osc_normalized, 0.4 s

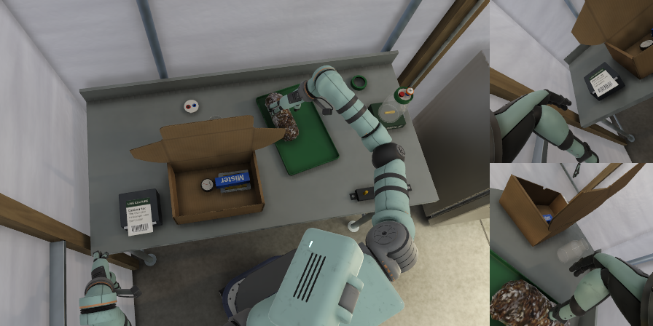R 583 -267 157, 15 -2 -99, 29 96 3, 68, tips 13 -1 104, 18 80 106, 3 80 106. L 359 413 200, 0 0 -100, -100 0 0, 81, tips 13 10 103, 18 -89 104, 3 -89 105. Base. Camera 135 170 1283, 29 -19 -94, -47 -88 4

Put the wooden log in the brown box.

[0.164, -0.178, -0.221, -0.032, -0.017, 0.277, -0.69, 0.000, 0.000, 0.000, 0.000, 0.000, 0.000, 0.000, 0.000, 0.000, 0.002, 0.000, -0.001, 0.000, 0.000, 0.000, -1.00, 0.000, 0.000, 0.000, 0.000, 0.000, 0.000, 0.000, 0.000, 0.000, 0.000, 0.000, 0.000]
